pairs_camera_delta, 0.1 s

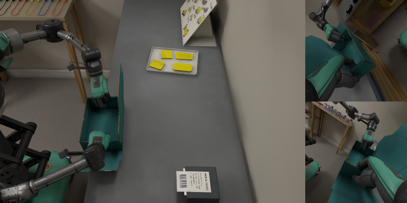R -224 182 1101, -13 48 87, 1 -87 49, 0, tips 14 44 123, 23 57 125, 7 55 126, -9 31 79, -19 32 68. L -223 5 1264, 22 58 78, -6 -79 61, 6, tips 14 -39 123, 22 -60 123, 6 -60 123, -10 -44 55, -22 -42 50. Base. Camera 973, -1 -68 -73

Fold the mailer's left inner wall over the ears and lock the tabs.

R: position x=+0 y=+9 z=+9 rotation rx=-0.5 ry=-1.5 rz=+1.1 grip=+1 thumb thumb_x=+5 thumb_y=+27 thumb_z=-14 index index_x=-3 index_y=-14 index_z=-5 middle middle_x=-1 middle_y=-13 middle_z=-6 ring ring_x=+1 ring_y=+1 ring_z=+3 little little_x=+0 little_y=+0 little_z=+0 | L: position x=+2 y=+12 z=+9 rotation rx=+0.1 ry=-0.3 rz=+0.4 grip=-6 thumb thumb_x=+2 thumb_y=-10 thumb_z=-4 index index_x=+1 index_y=-1 index_z=+0 middle middle_x=+0 middle_y=+0 middle_z=+0 ring ring_x=+0 ring_y=+0 ring_z=+0 little little_x=+1 little_y=+0 little_z=+0 | base forward=+0 left=+0 turn_left=+0.0
